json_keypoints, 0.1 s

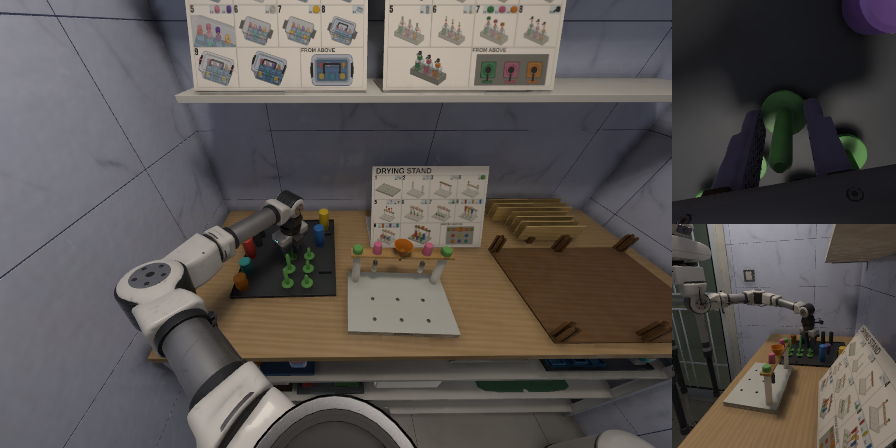R 813 153 41, 10 12 -99, 76 -64 0, 31. Base. Camera 255 -1 640, 76 -1 -65, -1 -100 0
{"arm": {"points": [800.6, 138.5, 159.2, 793.3, 169.1, 40.6, 832.2, 136.4, 40.7]}, "base": [0.0, 0.0, 0.000]}

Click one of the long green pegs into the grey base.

{"arm": {"points": [800.9, 138.5, 159.3, 805.4, 159.1, 40.8, 820.7, 146.3, 40.8]}}
